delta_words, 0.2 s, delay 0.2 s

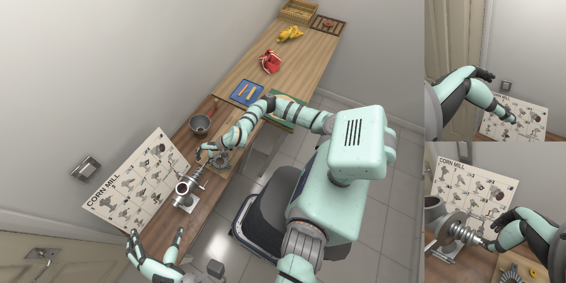R -43 777 363, -29 84 -45, -84 0 55, 30, tips 13 17 104, 17 59 105, 3 60 105. L -121 467 44, -20 50 84, 97 22 10, 81, tips 13 10 103, 18 -89 104, 3 -89 105. Base. Camera 982, 0 86 51, 100 0 0

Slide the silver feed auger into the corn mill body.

R right 18 down 15 away 29 tipnear 23 ccw 1 tipleft 15 close 13t500506500i500492500m500492500 L near 1 tipaway 0 B500500500
